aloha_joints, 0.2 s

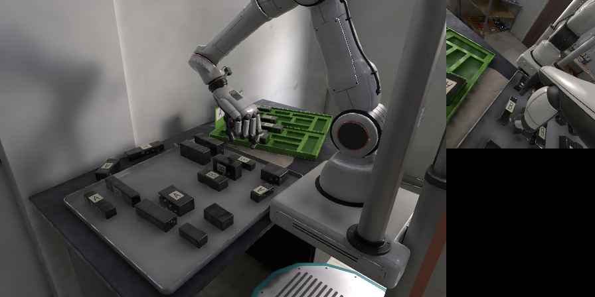R joints -6 20 108 -37 108 143, 436 10 102, 0 -1 -100, -99 -17 0, 38, tips 21 26 176, 21 108 178, 9 62 105, -14 57 94, -30 55 84. Torso joints 427. Camera -193 732 573, 62 -63 -46, -71 -70 0
[-0.109, 0.352, 1.884, -0.644, 1.883, 2.499, 0.28, 0.021, 0.026, 0.176, 0.021, 0.108, 0.178, 0.009, 0.062, 0.105, -0.014, 0.057, 0.094, -0.030, 0.055, 0.084, 0.427]

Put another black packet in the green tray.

[-0.097, 0.365, 1.888, -0.613, 1.861, 2.516, 0.28, 0.022, 0.026, 0.176, 0.021, 0.108, 0.178, 0.008, 0.062, 0.105, -0.014, 0.057, 0.093, -0.030, 0.055, 0.084, 0.427]
